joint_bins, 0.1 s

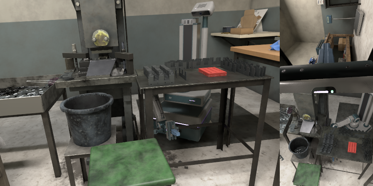R joints 19 83 38 83 -64 -65 -96, 751 219 379, 67 70 25, 19 16 -97, 0. Torso joints 17. Base. Camera 1734 578 983, -81 -49 -32, -50 86 -5

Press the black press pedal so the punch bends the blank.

127 128 132 129 146 130 117 0 127 128 128 128
